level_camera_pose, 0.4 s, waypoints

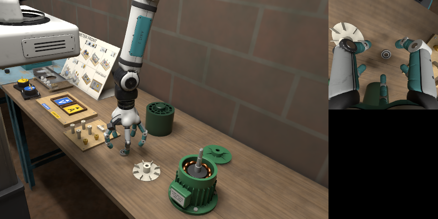R -95 584 803, 0 100 0, -23 0 97, 97, tips 0 -57 147, 54 -18 147, 33 46 147, -33 45 147, -54 -18 147. Base. Camera 1437, 4 48 88, 100 -9 0
R476646451500600500477500597097t500500500i500500500m500500500r500500500l500500500 B500500500

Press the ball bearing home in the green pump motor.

R475656453500600500477500597076t500513500i489504500m493490500r508490500l511504500
